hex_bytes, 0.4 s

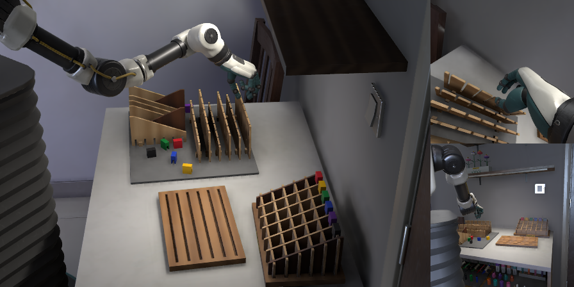R 75 915 1747, 5 100 1, 100 -5 7, 16, tips 15 31 124, 23 62 125, 6 62 125, -10 40 66, -21 39 60. Base. Camera 1067, -1 53 85, 100 1 0

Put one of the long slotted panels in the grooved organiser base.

80E7F58EA8087E47E2D44800800800800800800800800800800800800800800800800800800
